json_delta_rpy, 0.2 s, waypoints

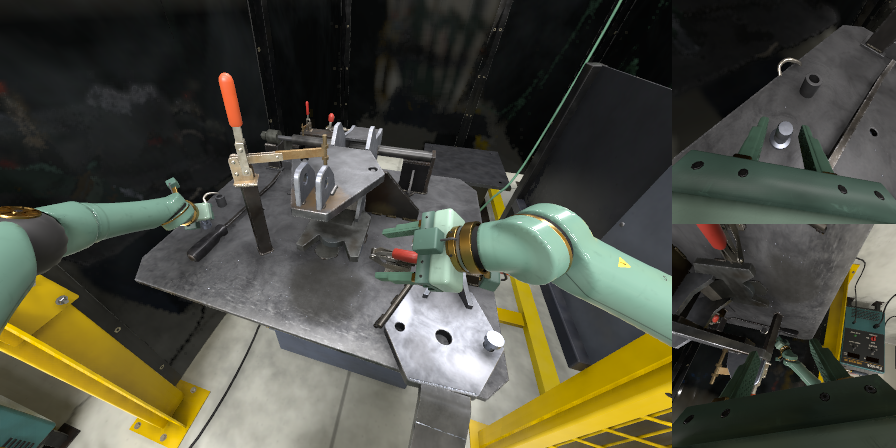R 486 28 232, 24 77 -60, -90 -4 -42, 69. L 649 621 47, 64 39 -66, 51 -86 0, 43. Base. Head 17 41. Camera 175 25 564, 72 22 -66, 30 -95 0

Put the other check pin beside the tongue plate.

{"right": {"position": {"x": -0.2, "y": 0.1, "z": 0.1}}, "left": {"position": {"x": 0.1, "y": -0.2, "z": 0.5}, "rotation": {"roll": 0.0, "pitch": -0.1, "yaw": 0.0}}, "head": {"pan": -0.1, "tilt": 0.0}}
